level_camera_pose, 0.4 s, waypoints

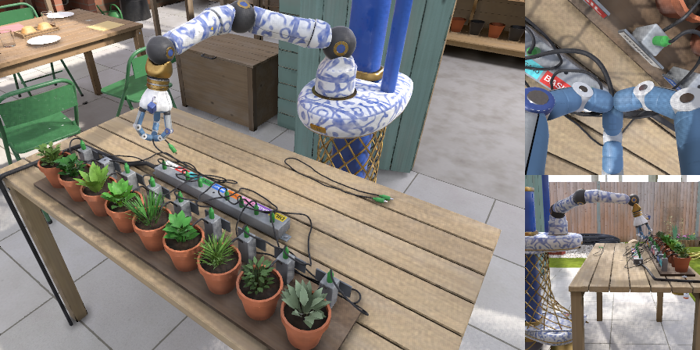R -323 575 978, -19 95 -25, -90 -7 42, 1, tips 0 -8 133, 8 5 134, -7 4 133. Base. Camera 736, -1 58 81, 100 1 0
R419644494481595475410493542001t500500500i500500500m500500500 B500500500

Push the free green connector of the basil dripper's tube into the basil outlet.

R441650529489599487402492519000t500507496i490494493m508495494
